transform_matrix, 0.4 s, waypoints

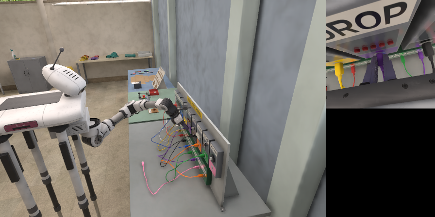R 837 -115 213, 58 -9 -81, -15 -99 0, 13. Base. Camera 375 -1157 879, 26 87 -42, 95 -30 -4
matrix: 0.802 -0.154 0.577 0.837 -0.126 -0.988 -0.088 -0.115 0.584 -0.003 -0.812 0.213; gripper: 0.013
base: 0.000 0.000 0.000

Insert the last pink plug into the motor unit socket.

matrix: 0.799 -0.169 0.577 0.830 -0.139 -0.986 -0.097 -0.114 0.585 -0.002 -0.811 0.219; gripper: 0.030
